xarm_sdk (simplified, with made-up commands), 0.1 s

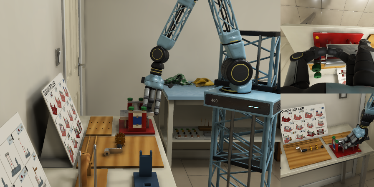R 377 -325 945, 22 -7 -97, 74 66 12, 0, tips 0 -12 157, 30 107 171, 0 8 159, -30 98 175. Base. Camera 1805 712 1404, -78 -59 -21, -61 79 2
arm.set_servo_cartesian([377.5, -324.9, 945.4, 173.1, 11.5, 130.6])
arm.set_gripper_position(0)
arm.move_thumb(0.0, -12.3, 157.3)
arm.move_index(30.3, 106.6, 171.3)
arm.move_middle(0.0, 8.0, 159.1)
arm.move_ring(-30.3, 98.0, 175.4)
base.move(0.0, 0.0, 0.0)

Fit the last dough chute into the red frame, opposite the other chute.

arm.set_servo_cartesian([377.5, -325.0, 941.3, 173.3, 11.8, 130.6])
arm.set_gripper_position(3)
arm.move_thumb(0.0, -0.8, 150.2)
arm.move_index(30.3, 108.2, 170.5)
arm.move_middle(0.0, -10.5, 147.0)
arm.move_ring(-30.3, 98.1, 175.4)
base.move(0.0, -0.1, 0.0)
